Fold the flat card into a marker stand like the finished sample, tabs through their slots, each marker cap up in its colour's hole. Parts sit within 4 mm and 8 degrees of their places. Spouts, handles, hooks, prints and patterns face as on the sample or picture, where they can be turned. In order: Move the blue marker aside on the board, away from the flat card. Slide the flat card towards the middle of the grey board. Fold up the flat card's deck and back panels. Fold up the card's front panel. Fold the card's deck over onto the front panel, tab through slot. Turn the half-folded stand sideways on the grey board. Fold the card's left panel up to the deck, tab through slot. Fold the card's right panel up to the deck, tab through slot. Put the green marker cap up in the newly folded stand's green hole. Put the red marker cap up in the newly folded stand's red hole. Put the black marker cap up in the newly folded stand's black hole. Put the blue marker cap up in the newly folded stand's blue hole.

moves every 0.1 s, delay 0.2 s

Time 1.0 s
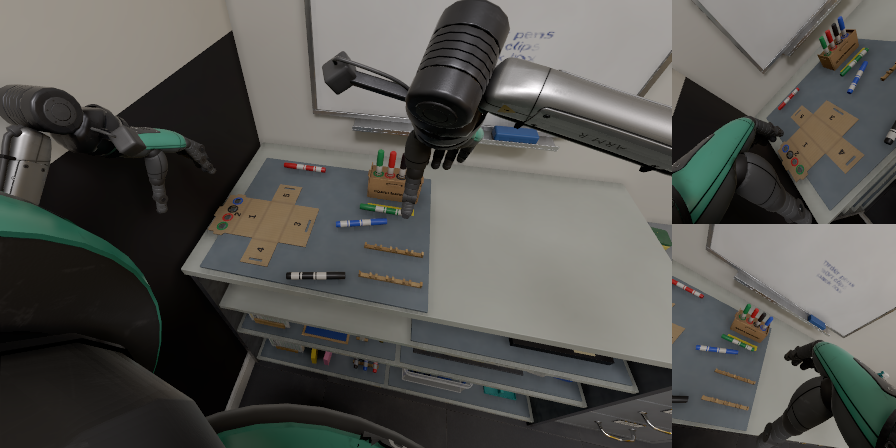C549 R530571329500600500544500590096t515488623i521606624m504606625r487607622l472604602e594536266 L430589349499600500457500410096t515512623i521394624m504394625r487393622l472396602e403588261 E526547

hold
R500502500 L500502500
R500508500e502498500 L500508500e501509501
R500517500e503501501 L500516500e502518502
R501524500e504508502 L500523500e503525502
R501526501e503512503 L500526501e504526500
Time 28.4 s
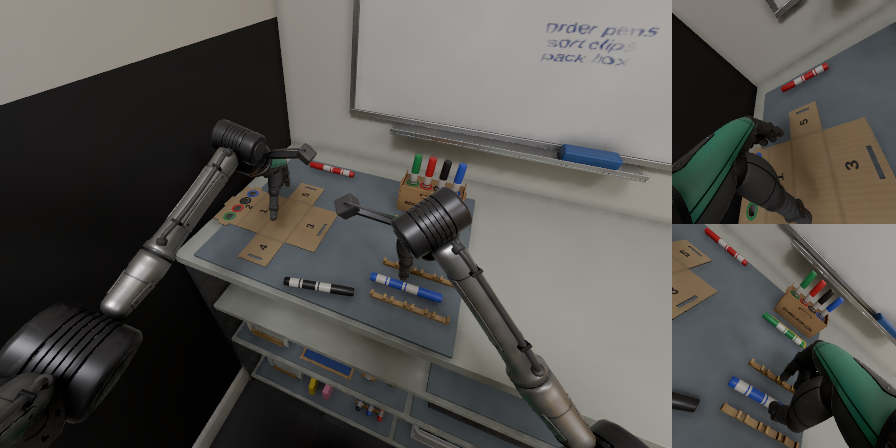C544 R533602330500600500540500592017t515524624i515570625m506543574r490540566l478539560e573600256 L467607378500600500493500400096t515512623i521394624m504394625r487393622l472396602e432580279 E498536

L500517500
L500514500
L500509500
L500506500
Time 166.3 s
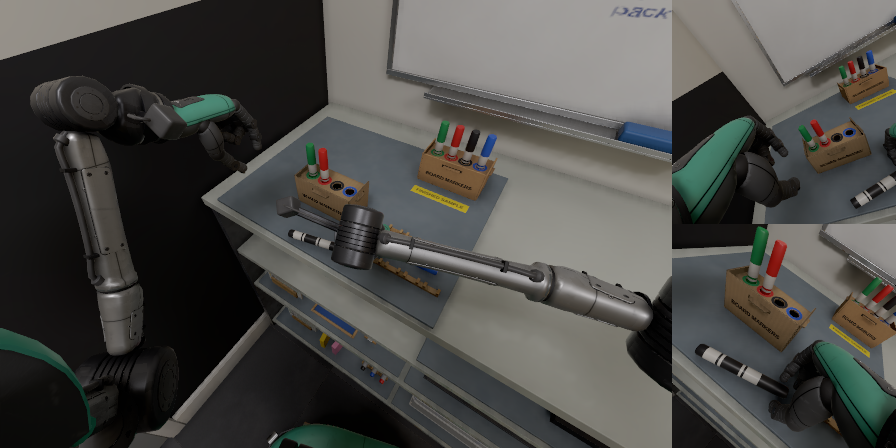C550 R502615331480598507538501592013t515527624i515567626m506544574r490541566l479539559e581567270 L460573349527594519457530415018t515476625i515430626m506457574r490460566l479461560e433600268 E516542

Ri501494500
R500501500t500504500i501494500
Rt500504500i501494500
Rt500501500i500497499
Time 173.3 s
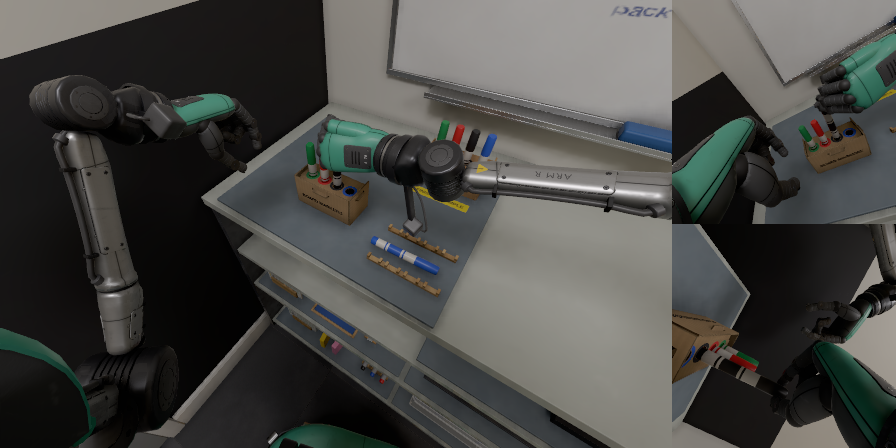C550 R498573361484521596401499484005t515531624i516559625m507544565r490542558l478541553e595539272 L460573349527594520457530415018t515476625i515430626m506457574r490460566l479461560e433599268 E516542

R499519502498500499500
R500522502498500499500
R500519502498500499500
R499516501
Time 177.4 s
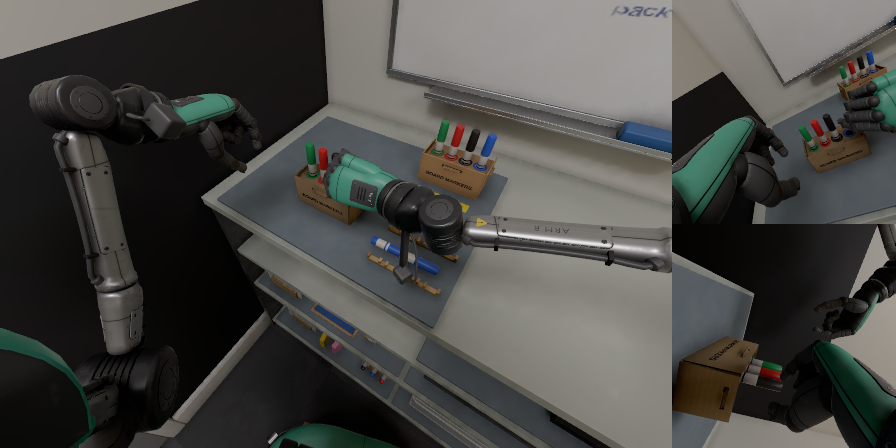C550 R504586352500536593403479508019t515523624i515570626m506544574r490540566l478539559e599547267 L460573349527594519457530415018t515476625i515430626m506457574r490460566l479461560e433599268 E516542

R521505482486527522500e503519491
R522504483486527522500e501518491
R522504483485528524500e500517491
R523504483484528525500e500516492
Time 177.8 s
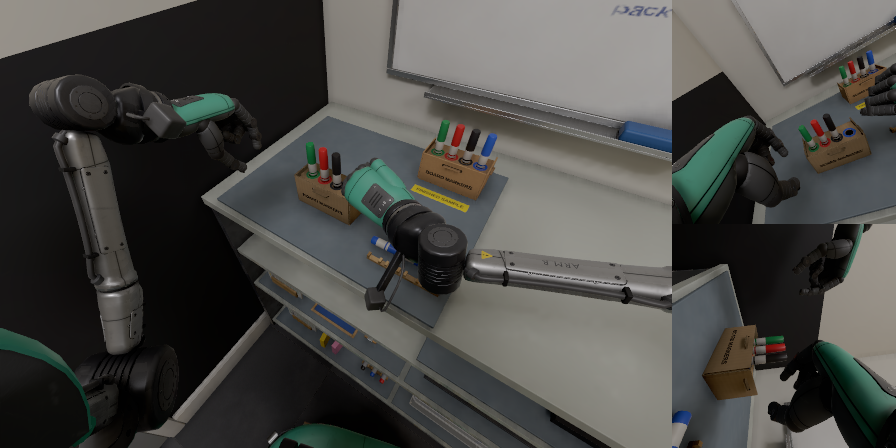C550 R515589342519561577429455554019t515523624i515570626m506544574r490540566l478539559e602556262 L460572349527594519457530415018t515476625i515430626m506457574r490460566l479461560e433599268 E516542

R524505482484529524500e500515492
R524505483485528523500e500513492
R523504484486527522500e501511492
R524505484485527523500e503511491
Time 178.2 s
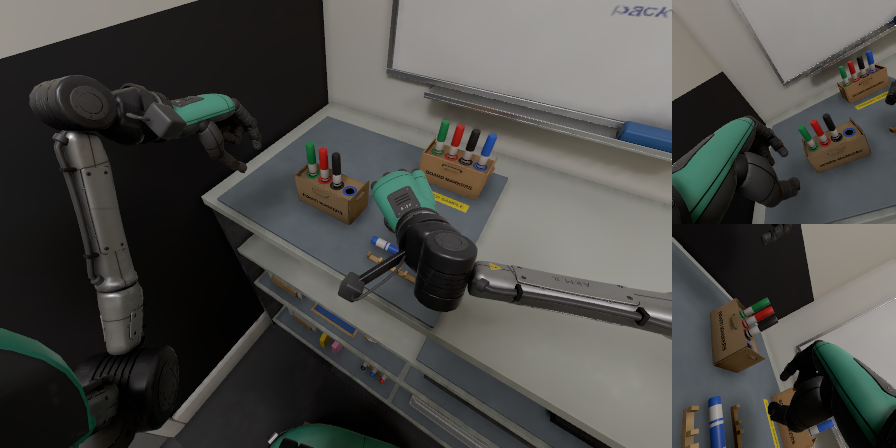C550 R524592335520581555468452582019t515523624i515570626m506544574r490540566l478539559e602561259 L460573349527594519457530415018t515476625i515430626m506457574r490460566l479461560e433599268 E516542

R525505484484527524500e504510488
R525506484485527523500e505509487
R524506485486526521500
R520510487488522518500
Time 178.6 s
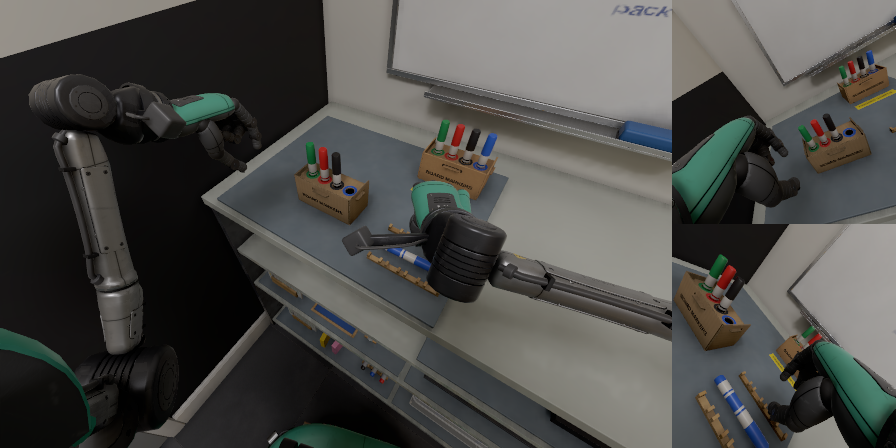C550 R533595327507595530517470594019t515523624i515570626m506544574r490540566l478539559e604565254 L460572349527594519457530415018t515476625i515430626m506457574r490460566l479461560e433599268 E516542

R516514490490518515500
R510517493493512510500
R504518497496506505500
R500515500499502502500
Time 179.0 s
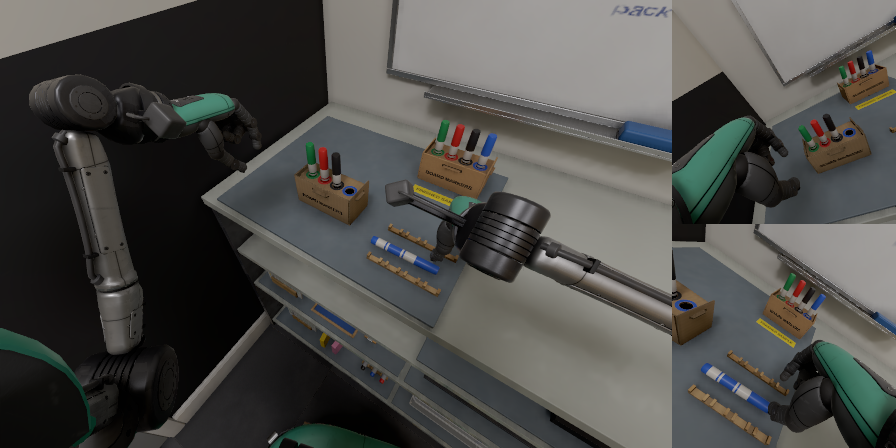C550 R542600320485598512553497584019t515523624i515570626m506544574r490540566l478539559e606570247 L460572349527594519457530415018t515476625i515430626m506457574r490460566l479461560e433599268 E516542

R499511501
R500506500
hold
hold
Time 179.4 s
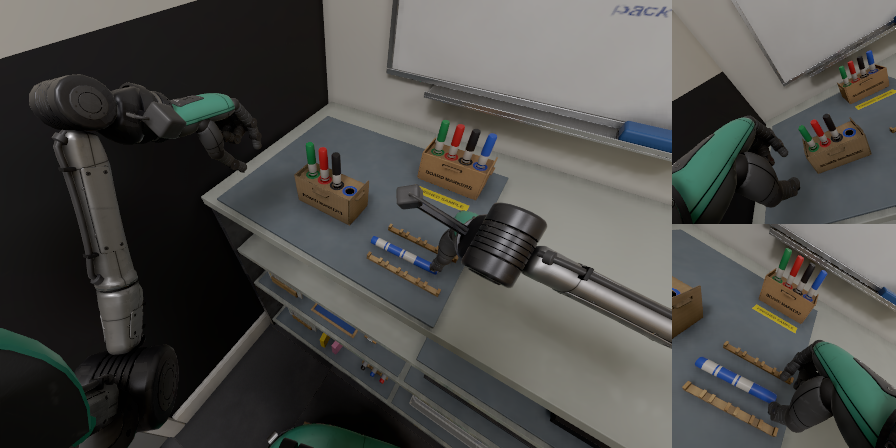C550 R542605320482598511556501583019t515523624i515570626m506544574r490540566l478539559e606571246 L460572349527594519457530415018t515476625i515430626m506457574r490460566l479461560e433599268 E516542

R499502500
R499506500
R499511500
R499514500
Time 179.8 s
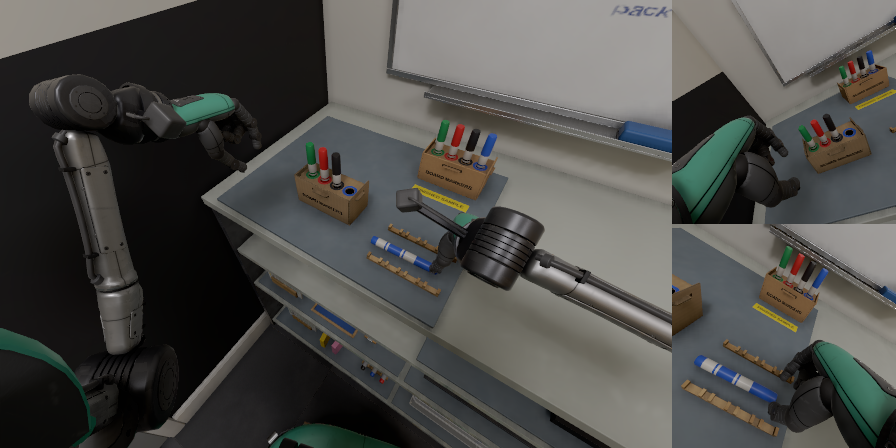C550 R542606320483598511556501583019t515523624i515570626m506544574r490540566l478539559e606572245 L460572349527594520457530415018t515476625i515430626m506457574r490460566l479461560e433599268 E516542

R499514500e499502499
R498512500e499501500
R499509501
R499506500
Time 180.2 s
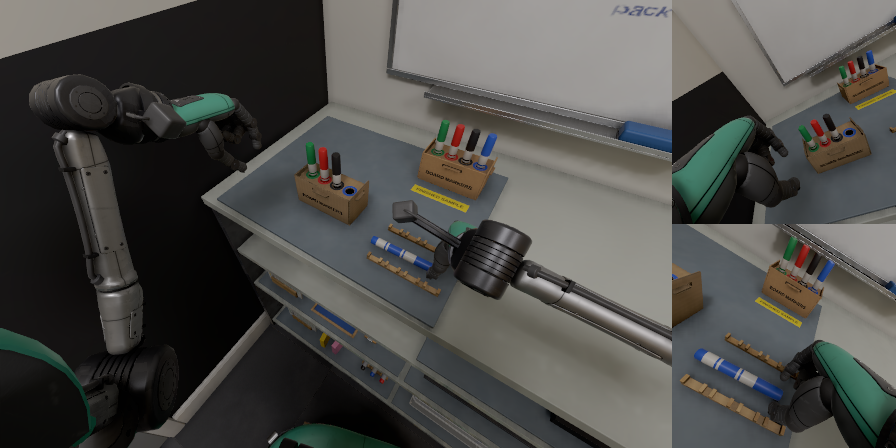C550 R541612320483598511556501583019t515523624i515570626m506544574r490540566l478539559e606573244 L460572349527594519457530415018t515476625i515430626m506457574r490460566l479461560e433599268 E516542

R500503500
hold
hold
hold
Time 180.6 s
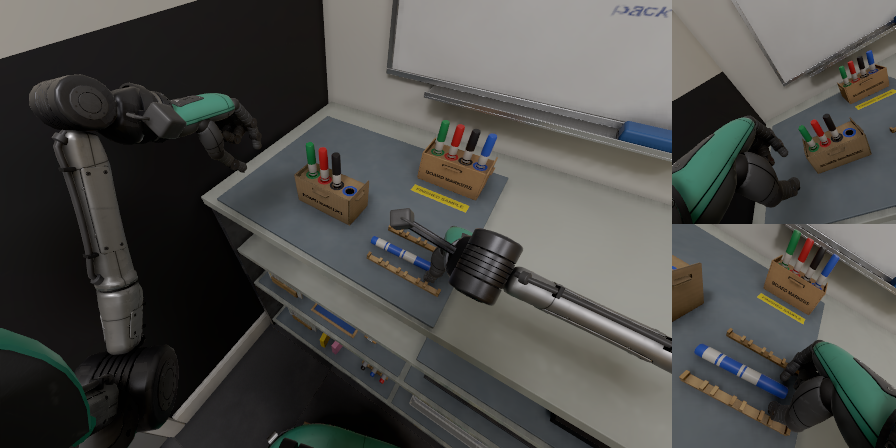C550 R541615320483598511556501583018t515524624i515570626m506544574r490540566l478539559e605573244 L460573349527594520457530415018t515476625i515430626m506457574r490460566l479461560e433599268 E516542

Rt500505500i500494500
hold
R500500499i500494500
Rt500504500i501494500
Rt500504500i501494500
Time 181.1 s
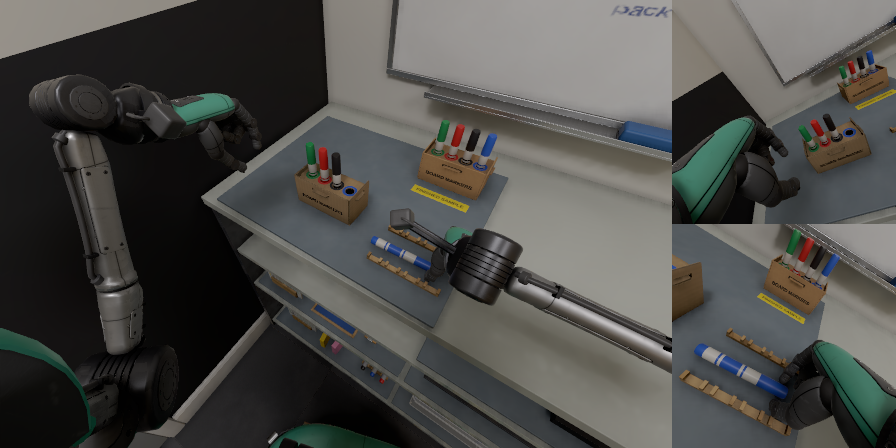C550 R541615320483598511556501583011t515528624i515565626m506544574r490540566l478539559e605574244 L460573349527594519457530415018t515476625i515430626m506457574r490460566l479461560e433599268 E516542

R500500500t500504500i501494500
Rt499504500i500494500
Rt500503499i500495498
Rt500509497i501490496m500500498r500500498l501500498
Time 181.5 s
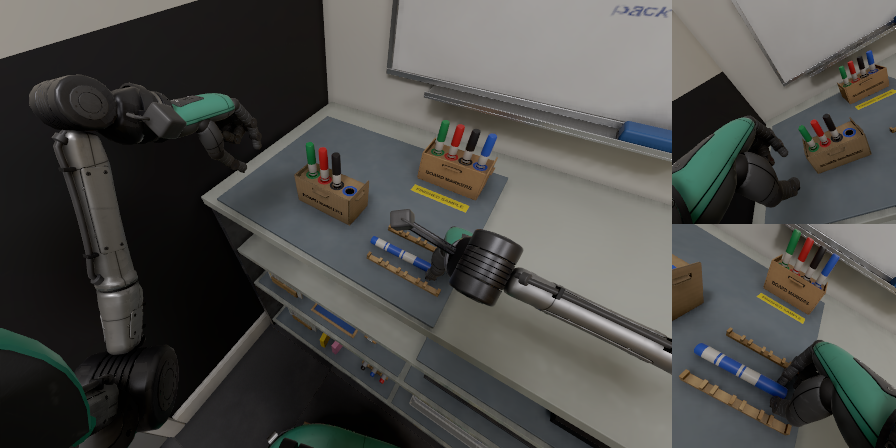C550 R541615320483598511556500583006t515531625i516560626m506544574r490540566l478539559e605574244 L460573349527594520457530415018t515476625i515430626m506457574r490460566l479461560e433599268 E516542

Rt501514495i502486494m500500497r500500497
Rt501515495l501501497
R500497500t502515495m500500497r500500497
R500493500i502486495m500500497r500500497l501500498
